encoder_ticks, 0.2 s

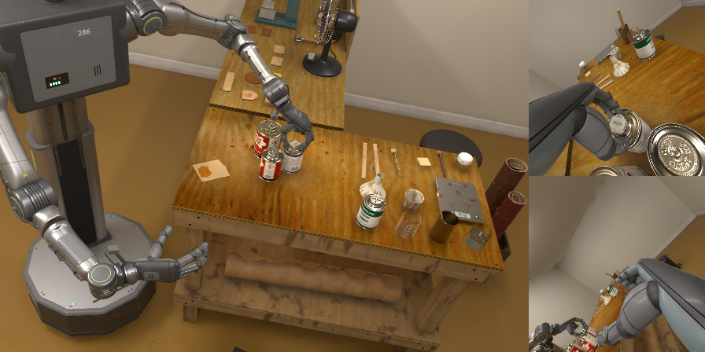R joints 36 0 54 96 -68 -5, 684 64 1105, -42 91 0, 91 42 5, 105, tips 18 -5 148, 25 117 150, 5 117 149, -15 118 145, -33 118 125. L joints -15 66 105 30 -63 66, 433 708 1000, -1 0 -100, -69 -72 1, 47, tips 18 -24 147, 29 -88 149, 7 -88 149, -12 -49 72, -26 -48 65. Torso joints 936. Camera 1425 -419 2250, -51 51 -70, 60 79 14
2459,2049,2664,3137,1273,1996,105,18,-5,148,25,117,150,5,117,149,-15,118,145,-33,118,125,1872,2799,3239,2390,1328,2798,47,18,-24,147,29,-88,149,7,-88,149,-12,-49,72,-26,-48,65,936

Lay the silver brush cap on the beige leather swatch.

2459,2049,2664,3136,1273,1995,105,18,-5,148,25,117,150,5,117,149,-15,119,145,-33,118,125,1822,2851,3197,2534,1543,2553,48,18,-22,147,29,-88,149,7,-88,149,-11,-47,76,-25,-47,68,936
